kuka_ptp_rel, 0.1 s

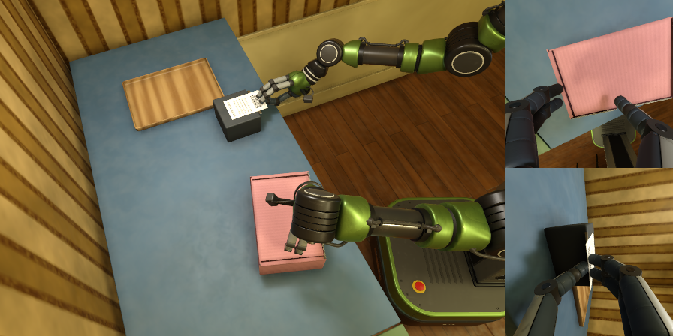R joints 18 15 66 34 -52 -55, 723 -284 77, 91 38 -14, 13 6 99, 0, tips 0 -8 146, 12 8 147, -12 7 147. L joints 0 30 75 40 -105 84, 651 154 138, 12 0 -99, -23 -97 -3, 75, tips 0 47 146, 12 -45 146, -12 -46 146. Torso joints 639. Base. Camera 726 470 921, 3 -52 -86, -100 -1 -3

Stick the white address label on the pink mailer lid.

R: PTP_REL {A1 0.20, A2 -0.59, A3 1.85, A4 -0.84, A5 -1.52, A6 0.97}
R: GRIP(0.6)
L: PTP_REL {A1 0.00, A2 -0.04, A3 0.10, A4 0.01, A5 -0.03, A6 0.03}
L: GRIP(75.7)
